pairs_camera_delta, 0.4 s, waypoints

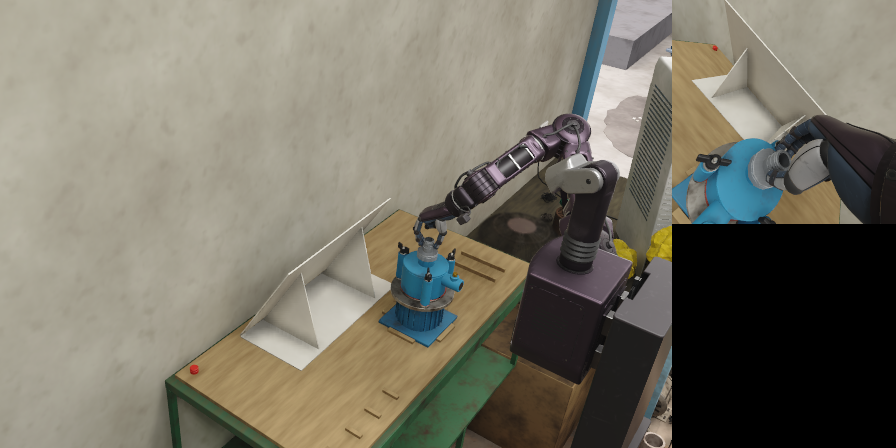R 224 44 1755, -3 84 54, -90 -26 35, 22, tips 14 21 105, 19 58 106, 4 55 104, -9 36 47, -18 35 43. Base. Camera 1238, 5 -84 -54

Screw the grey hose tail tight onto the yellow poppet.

position x=-1 y=+0 z=-2 rotation rx=+2.1 ry=-39.9 rz=-25.4 grip=+1 thumb thumb_x=+0 thumb_y=+0 thumb_z=+0 index index_x=+1 index_y=+0 index_z=+0 middle middle_x=+1 middle_y=+2 middle_z=+1 ring ring_x=+0 ring_y=+0 ring_z=+1 little little_x=+0 little_y=-1 little_z=+3 | base forward=+0 left=+0 turn_left=+0.0
